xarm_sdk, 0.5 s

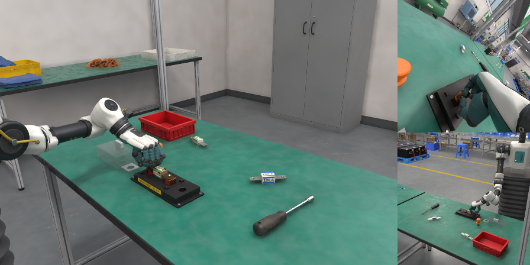R 499 -326 43, -5 -19 -98, 27 -95 17, 0, tips 18 36 106, 19 57 107, 6 44 71, -10 40 64, -21 39 57. Base. Camera -220 -972 513, 79 51 -35, 53 -85 -4
arm.set_servo_cartesian([499.3, -325.8, 43.2, 170.2, 5.5, 15.1])
arm.set_gripper_position(0)
arm.move_thumb(17.9, 36.1, 105.7)
arm.move_index(19.1, 56.7, 106.9)
arm.move_middle(6.1, 43.5, 71.3)
arm.move_ring(-9.6, 40.2, 63.7)
arm.move_little(-21.2, 39.0, 57.4)
base.move(0.0, 0.0, 0.0)

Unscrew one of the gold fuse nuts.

arm.set_servo_cartesian([500.0, -327.0, 42.9, 176.2, 10.4, 53.9])
arm.move_thumb(19.0, 44.5, 101.9)
arm.move_index(19.9, 49.5, 103.9)
arm.move_middle(6.2, 43.5, 66.4)
arm.move_ring(-9.5, 41.3, 59.9)
arm.move_little(-21.4, 40.9, 53.3)
